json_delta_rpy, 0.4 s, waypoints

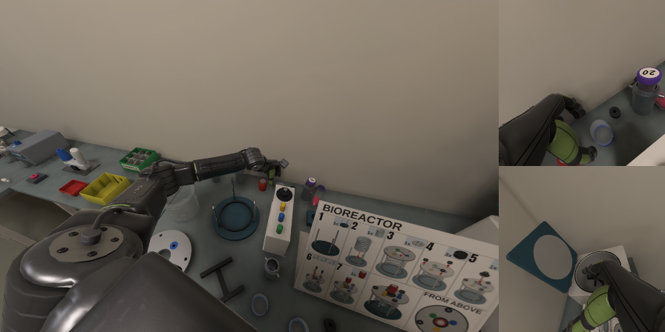R 353 -377 1313, 85 21 -49, 16 -98 -15, 96, tips 15 -12 123, 21 106 124, 4 106 125, -13 107 122, -28 104 102. L 585 188 870, 3 -26 -96, -99 -11 0, 59, tips 15 -10 124, 23 -83 126, 6 -85 125, -10 -40 66, -21 -39 60. Base. Head 30 44. Camera 93 40 1433, 63 36 -69, 50 -87 0

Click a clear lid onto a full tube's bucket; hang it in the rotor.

{"right": {"position": {"x": -0.1, "y": -0.3, "z": -0.1}, "rotation": {"roll": 0.0, "pitch": -0.1, "yaw": 0.0}}, "left": {"position": {"x": 0.8, "y": -25.5, "z": -32.9}, "grip": 0.53, "thumb": {"thumb_x": 0.0, "thumb_y": -5.0, "thumb_z": 0.0}, "index": {"index_x": 0.0, "index_y": 2.0, "index_z": 0.0}, "middle": {"middle_x": 0.0, "middle_y": 2.1, "middle_z": 0.0}, "ring": {"ring_x": 0.0, "ring_y": -0.1, "ring_z": -1.0}, "little": {"little_x": 0.5, "little_y": 0.5, "little_z": -0.7}}, "base": {"forward": 0.0, "left": -0.2, "turn_left": 0.0}}
